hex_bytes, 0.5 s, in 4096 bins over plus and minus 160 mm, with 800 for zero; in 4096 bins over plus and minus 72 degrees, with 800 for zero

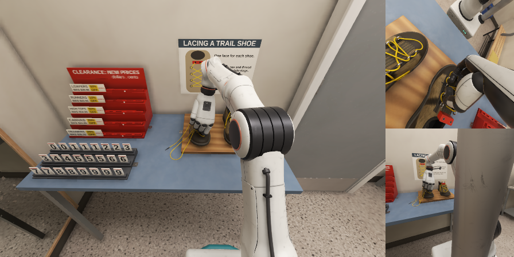R 51 499 637, -17 89 43, -6 43 -90, 5, tips 23 48 153, 25 88 157, 9 62 102, -14 59 90, -31 57 82. Base. Camera 587, 0 63 78, 100 0 0

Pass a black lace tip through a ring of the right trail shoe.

7527F5713800800800FFF80088B7CC80D7957CA8007FD7DC8017F57DF80F7F87E2800800800
